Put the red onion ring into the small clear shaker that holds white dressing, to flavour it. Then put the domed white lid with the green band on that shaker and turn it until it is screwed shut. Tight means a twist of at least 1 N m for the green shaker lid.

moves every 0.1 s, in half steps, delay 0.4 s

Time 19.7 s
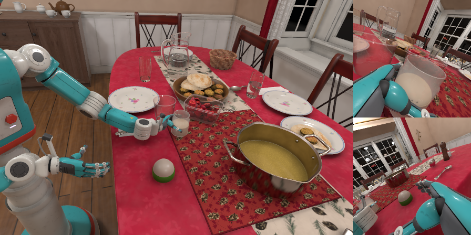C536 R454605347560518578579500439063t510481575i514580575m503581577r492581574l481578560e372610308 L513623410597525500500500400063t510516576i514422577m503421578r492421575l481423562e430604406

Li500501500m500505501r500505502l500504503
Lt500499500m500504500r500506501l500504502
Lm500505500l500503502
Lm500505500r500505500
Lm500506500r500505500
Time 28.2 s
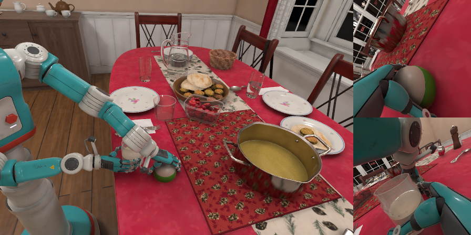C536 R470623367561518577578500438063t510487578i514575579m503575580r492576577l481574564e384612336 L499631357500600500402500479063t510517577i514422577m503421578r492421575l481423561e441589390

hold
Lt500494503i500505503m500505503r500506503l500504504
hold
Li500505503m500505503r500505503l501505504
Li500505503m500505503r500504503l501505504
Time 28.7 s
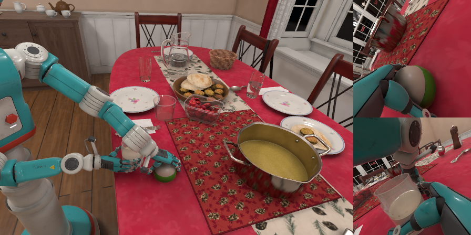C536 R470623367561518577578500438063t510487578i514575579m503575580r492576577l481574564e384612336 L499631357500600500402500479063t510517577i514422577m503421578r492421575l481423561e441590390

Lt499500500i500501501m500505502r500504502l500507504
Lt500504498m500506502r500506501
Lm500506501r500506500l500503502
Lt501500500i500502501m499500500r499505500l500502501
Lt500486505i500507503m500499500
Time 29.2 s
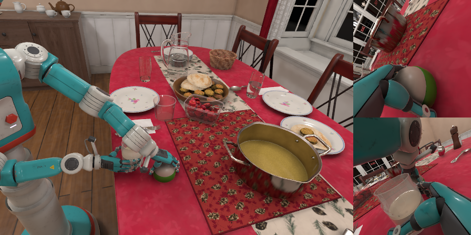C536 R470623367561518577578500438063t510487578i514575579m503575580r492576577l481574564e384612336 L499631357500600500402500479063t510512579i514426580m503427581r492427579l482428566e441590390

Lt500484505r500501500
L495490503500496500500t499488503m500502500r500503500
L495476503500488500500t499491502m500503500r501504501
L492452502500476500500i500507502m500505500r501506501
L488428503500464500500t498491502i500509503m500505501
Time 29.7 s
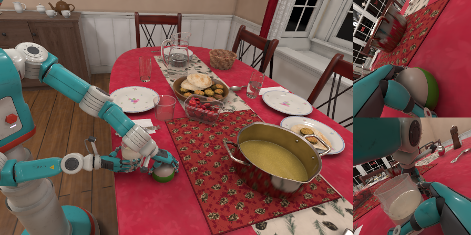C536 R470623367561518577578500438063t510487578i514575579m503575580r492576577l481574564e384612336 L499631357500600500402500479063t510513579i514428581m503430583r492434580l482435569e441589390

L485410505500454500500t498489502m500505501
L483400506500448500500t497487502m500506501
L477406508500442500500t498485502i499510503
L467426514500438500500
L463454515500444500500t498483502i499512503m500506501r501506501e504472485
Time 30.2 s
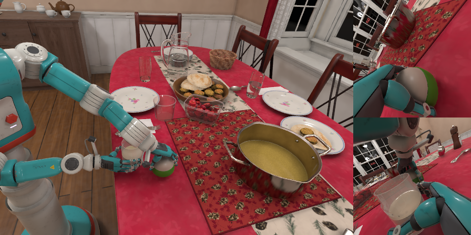C536 R470623367561518577578500438063t510487578i514575579m503575580r492576577l481574564e384612336 L498622357500600500407500464063t511509580i514429582m503430582r492434580l482435569e442587389

L469476510500460500500t498482502m500507501r501507501e509470500
L473492508500470500500t497481502i499513504m500508501e516454515
L475500512501472502500t497479502m500509501e513452518
L475500516501472502500t497478501i499515503m500510500r501508501e509460514
L467500515500468500500t498476501e507464510
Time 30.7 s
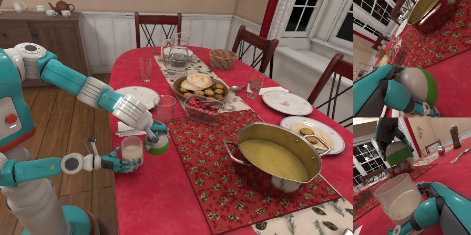C536 R470623367561517577578500438063t510487578i514575579m503575580r492576577l481574564e384612336 L493602360501600499436500423063t510508581i514429581m503430583r492434580l482435569e444578384

L456500519500452500500t498474501i499516503e504454509
L445498524501438502500t498473501i499517504m500510501r502508501e503448505
L441498526501432502500t498472501i499518504e501458506
L447506523501438502500t498470500i499519504m500511501e500478509
L458520518501454502500t498469500m500512501r502509501e501496506
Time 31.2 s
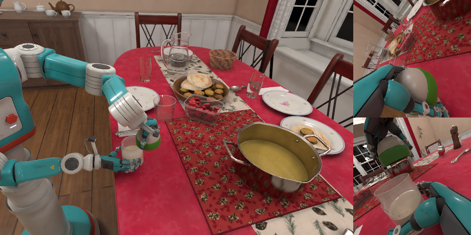C536 R470623367561518577578500438063t510487578i514575579m503575580r492576577l481574564e384612336 L487601363501600500459500409063t510508581i514429581m503431583r491434580l482435569e447568389

L472526511500470500500t499467499i498519503e501504502
L485516505e499500498
Lt500465498i498520503m500513500r501510501e498500496
Lt500464498m500514500
Lt499463497i499520503m500515500r502511501
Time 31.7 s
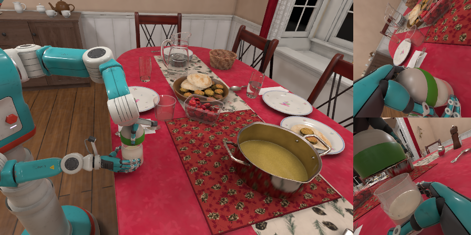C536 R470623367561518577578500438063t510487578i514575579m503575580r492576577l481574564e384612336 L475603368500600500510500400063t509508581i514430582m503431583r492434580l482435569e448559392

R497498499 Lt499462497i499522503m501516500
Lt499460496i499523503
Lt499459495i499524503m500517500r502512501
L497500499t499457495
hold
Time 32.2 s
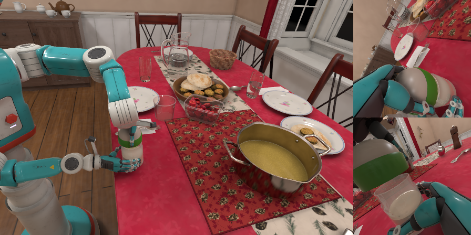C536 R470623367561517577578500438063t510487578i514575579m503575580r492576577l481574564e384612336 L473605369500600500516500401063t510507581i513430582m503430583r491433580l482435569e448559393

hold
hold
R498496501 L499504503
R499496503 L502508504501500497500
R499496503 L502514504500500496500e500504491
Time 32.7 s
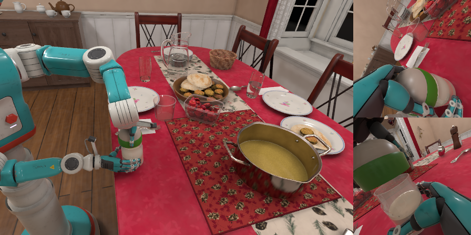C536 R470623367561518577578500438063t510487578i514575579m503575580r492576577l481574564e384612336 L473606369500600500515500401063t509507581i514432582m503431583r492434581l482435569e448559393

R497498504 L498516501e499502489
R498496505503498501500 L497516499t502457495
R500496504 L496516500
R499496503500500500500 L496518500
R499496503 L496516500
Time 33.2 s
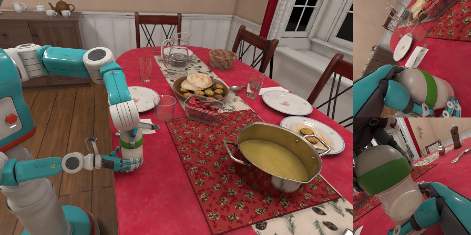C536 R471623368561518577578500438063t510487578i514575579m503575580r492576577l481574564e385611336 L474608369502600500515500401063t508507581i514432582m503431583r492434581l482435569e448560392

hold
R498498501
hold
hold
L496504500
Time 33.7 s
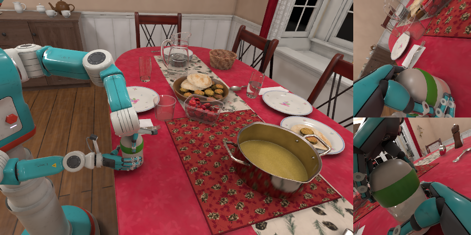C536 R471623369561517578579500438063t510487578i514575579m503575580r492576577l481574564e385611337 L474612369502600500515500401063t510507581i514432582m503431583r492434581l482435569e448561391

hold
hold
Lt499459495i498521502m500518500r502513501
hold
hold
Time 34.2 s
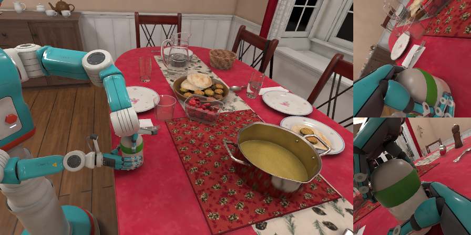C536 R471622369561517578579500438063t510487578i514575579m503575580r492576577l481574564e386611337 L474612369502600500515500401063t510507581i514432582m503431583r492434581l482435569e448561391

hold
hold
hold
hold
Lt498459495r503513501
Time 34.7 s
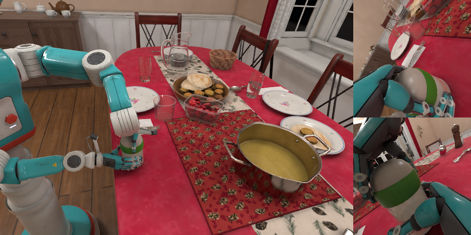C536 R471623369561517578579500438063t510487578i514575579m503575580r492576577l481574564e386611337 L474612369502600500515500401063t510506581i513433582m503431583r492434581l482435569e448561391

hold
hold
hold
hold
hold
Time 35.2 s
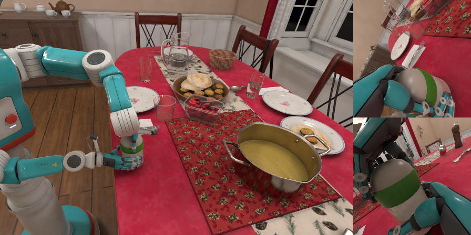C536 R471623369561517578579500438063t510487578i514575579m503575580r492576577l481574564e386611337 L474612369502600500515500401063t510506581i513433582m503431583r492434581l482435569e448561391

hold
hold
hold
Lt497459495i499519503m500519500
hold
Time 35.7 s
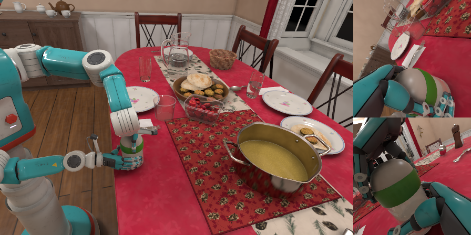C536 R471623369561517578579500438063t510487578i514575579m503575580r492576577l481574564e386611337 L474612369502600500515500401063t510506581i513433582m503431583r492434581l482435569e448561391

hold
hold
hold
hold
hold
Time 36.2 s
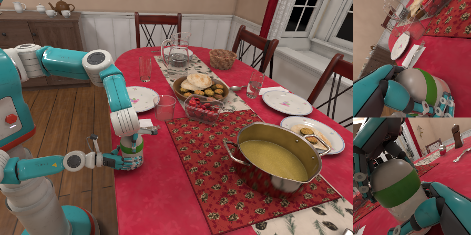C536 R471623369561517578579500438063t510487578i514575579m503575580r492576577l481574564e386611337 L474612369502600500515500401063t510507581i514430582m503431583r492433581l482435569e448561391

hold
L496504500
hold
hold
hold
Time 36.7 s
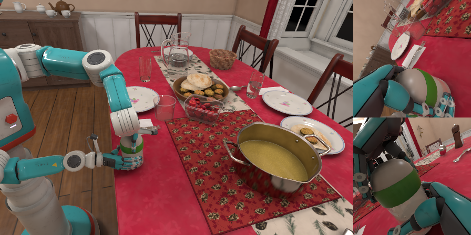C536 R471623369561517578579500438063t510487578i514575579m503575580r492576577l481574564e386611337 L474612369502600500516500401063t509507581i514431582m503432583r492434581l482435569e448561391

hold
hold
Lt500459496i499519503m501517500
Re506496490
hold
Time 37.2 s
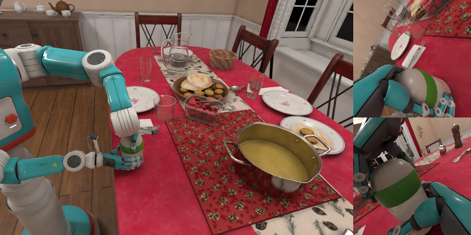C536 R471623369561517578579500438063t510487578i514575579m503575580r492576577l481574564e386611337 L474612369502600500515500401063t509507581i514432582m503432584r492434581l482435569e448561391

Re512494479
Re516492473
Re519488469
R498498501t500504502i500494503m500496502r500495503l500495504e519486475
R503498505e517486494 Lt501459496m499517500r502513501
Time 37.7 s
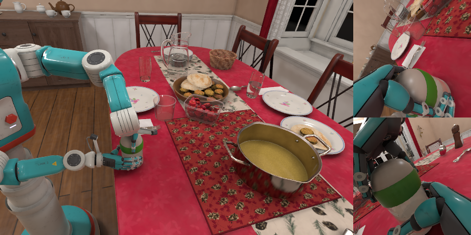C536 R471623369561517578579500438063t510487578i514575579m503575580r492576577l481574564e386611336 L474612369502600500515500401063t509507581i514431582m503432584r492434581l482435569e448561391

R505500511t500503502i500498501m500496503r500494502e515490508
R502498510t500503502i500500499m500496502r500494501l501496502
Rt500503501i500499500m500495501r500497500l501497502
Rm500495500r500501500l500501500
Rt500504501i500498501m500499500r500497501
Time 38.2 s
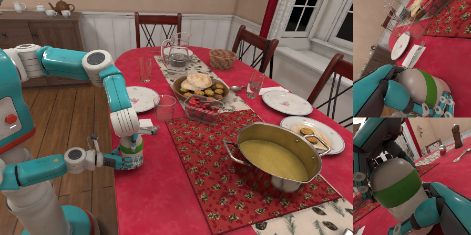C536 R472623369561517577579500438063t510489580i514574580m503573581r492573579l481570566e390608330 L474612369502600501515500401063t509507581i514431582m503432584r492434581l482435569e448561391

Rt500522503i500489503m500494501r500494502l500498501
Rt502540498i500479504m500488501r500496501l500496502
Rt503547492i500475502m500484500r500492502l500495503 Lt502459496i497520503
Rt503549490i500474503m500483499l500497502
hold
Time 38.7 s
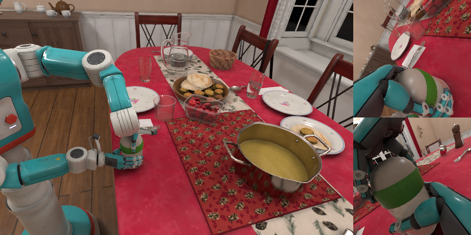C536 R472623370561518577578500438063t510493581i514574579m503569582r492571580l481570567e391608331 L474612369502600500515500401063t509507581i514431582m503431584r492434581l482435569e448561391

Rt504549485i500472503m500480498r500493501 L497504499498512501500
L496504497498548501500
L496504497500582500500
L496504495500600500500
L496504495499604498500t497459495m501517500r503512501e500480538
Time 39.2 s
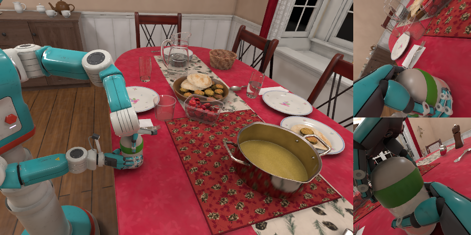C536 R472623370561518577579500438062t510498582i513570581m503569583r492570580l481569567e391608330 L474612369502600500515500401063t510507581i514431582m503432584r492434581l482435569e448561391

L493504494497606499500
L491504495498604501500
L492504497500604500500
L490504498500606500500t496459495i500520503m502517500
L490504498498606501500
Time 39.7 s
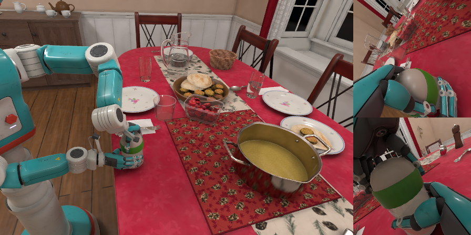C536 R472623370561517577578500438062t510497582i514570581m502568583r492570580l481569568e391608331 L474612368502600499450500413063t512507581i512431582m502432584r491435581l482435569e449557399

L491506500498604501500
L491504500500604500500t496459495r503512501e479522568
L490504502500604500500e476520558
L491504504500606500500e479516545
R498498501 L491506504498602501500
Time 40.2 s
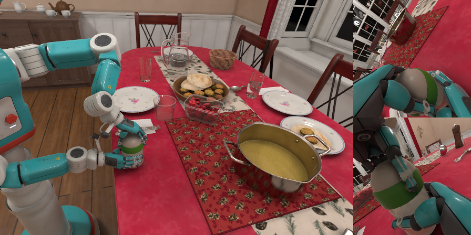C536 R472623370561517577579500438062t510497582i513570581m502568583r491569580l481569568e391608331 L473612367499600498401499488063t511507581i514430582m503432584r491434581l482435569e446556415

L494506505498592501500
R498500501 L497504504500584500500e502510499
R499500503 L497504504500584500500
L495506504500592500500
R501500502r500492502 L495506503498598501500
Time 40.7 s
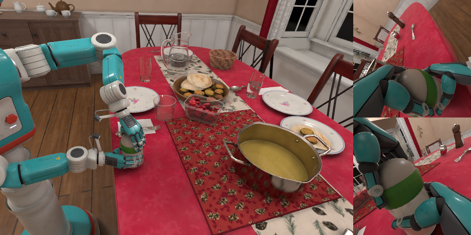C536 R472623371561517577579500438062t510497582i513570581m502568583r491569580l481569568e391608331 L471612368498600499430499572063t508507581i514431582m504432584r492434581l482435569e441559428

L493504503498604501500t487458494m502514499r504508500
R500500500 L493504503498592501500
Rt501548486i500469503m501479499r501492502 L494504501498556501500t481458494i505520503r505508500
Rt501548485i500469503l500498501 Lt481460493i504519502m503513500r504510500
L498506501m503511500
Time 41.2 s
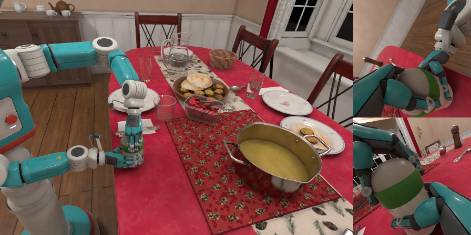C536 R473623371562517576577500437062t511498582i513571581m502568582r491569580l481569568e391608332 L472612369498600501498499600062t524505580i508431582m501435584r490438582l481435569e442563426

hold
Lt479461492i504519501
hold
L498506501500522500500
L501506502502560499500
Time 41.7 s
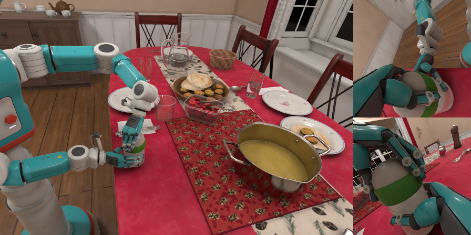C536 R473623371563518576577500436062t514499582i513572580m503569582r492570580l481568568e391608333 L471612370498600500537500593054t528500581i510436583m502437584r491438582l481435569e445565421

R499500503 L501506502502578499500
L500508500500554500500t489460489i499524497m500517496r499502500l500504502
L501508497498524501500t488459484i499528491m499518495l500513503
Lt488462484i499527490m499518495l500514502
Rt498546486i500468504r500493501l501500500 Lt487467484i499527490m500519495l501510501
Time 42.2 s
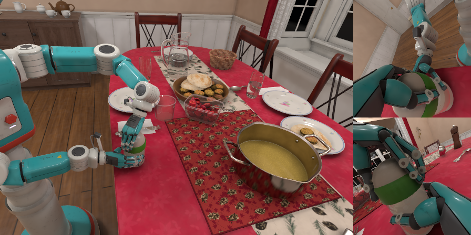C536 R473623371563518576577500436061t515500582i513573580m502570582r492570580l481568568e392608332 L471612370498600501552500586048t529496580i514440584m503438584r493438582l481435569e446566418

Rt497549479i500464502m501472497l500501500 Lt487470485i499528490m500521495l501504501
Rt497549479i500461500 Lt487470485i499528490m501522495l502505501
Rl500498501
Lt487472486r500503499l502504501
hold
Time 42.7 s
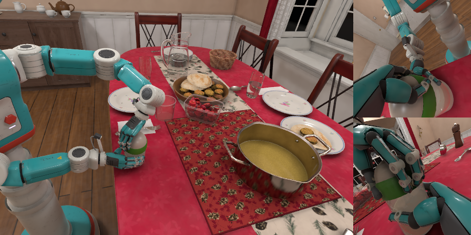C536 R474623370561517577578501438061t519501582i513574580m502570582r491569580l482567569e392607332 L471612370498600501571500571026t531480577i514447583m502442583r491438582l480444572e447567412

Ri501463500l500497501
Lr501505500l502503500
hold
hold
Lr500506500
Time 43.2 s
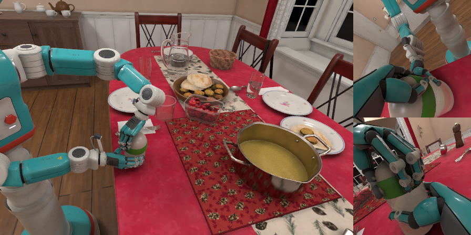C536 R474623370561518577579500438059t520502582i512572579m502570582r491570580l482567569e392607332 L471612370498600501571501570023t531478577i514448583m502442584r491439581l480444572e447567412

hold
hold
hold
hold
hold
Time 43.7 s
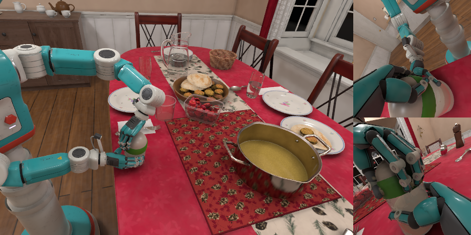C536 R474623370561518577579500438059t520502582i512572579m502570582r491569580l481567569e392607332 L471612370498600501571501570023t531478577i514448583m502443584r492440581l480444572e447567412

hold
hold
hold
hold
hold
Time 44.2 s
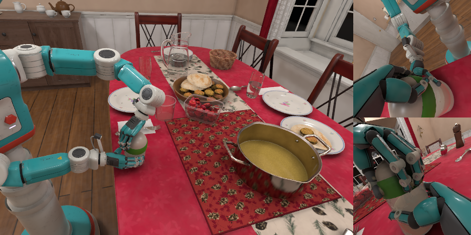C536 R474623370561518577579500438059t520502582i512572579m502570582r491569580l481567569e392607332 L471612370498600501571501570022t531478577i513448583m501443584r492440581l480444572e447567412

hold
hold
hold
hold
hold
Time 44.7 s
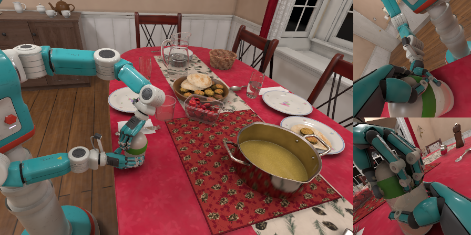C536 R474623370561518577579500438059t520502582i512572579m502570582r491569580l481567569e392607332 L471612370498600501571501570022t531478577i513448583m501443584r492440581l480444572e447567412

hold
hold
hold
hold
hold
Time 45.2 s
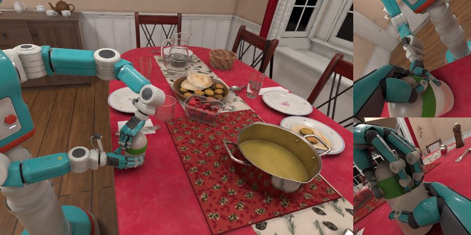C536 R474623370561518577579500438059t520502582i512572579m502570582r491569580l481567569e392607332 L471612370498600501571501570022t531478577i513448583m501443584r492440581l480444572e447567412

hold
Ri501465500m501475498r501492501 Lt488473485m501518495l502504501
Rt497545484i501468501m501476498r501494501l500498501 Lt489477490i500521493m501516496r500502500l502501500
Rt495527497i501483504m501488500r501500500l500502499 Lt487496503i500500499m501499498r500493498l500491497
Rt492496501i502499502m501502499r501505498l500505497 L503506501t481526505i500478496m501484496r500484496l500483492
